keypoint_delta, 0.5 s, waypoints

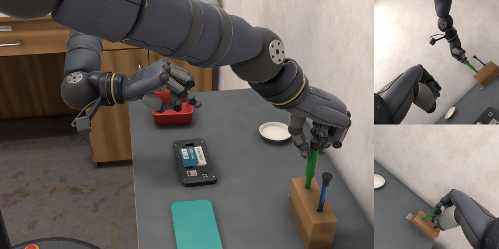R 199 466 625, 7 100 2, 97 -7 25, 2, tips 16 35 124, 16 59 126, 6 45 62, -10 43 56, -21 39 53. L 12 473 779, 87 49 -1, -48 86 18, 0, tips 21 -44 81, 17 -48 124, 6 -44 74, -10 -40 66, -23 -38 60. Base. Camera 1489, 0 56 83, 100 1 0

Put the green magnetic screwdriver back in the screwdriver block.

R500506500505500501496500499t503516494i503483493m500500500r500499499l501500500 L500500500t500500500i500500501m500500501r500500500l500500500 B500500500
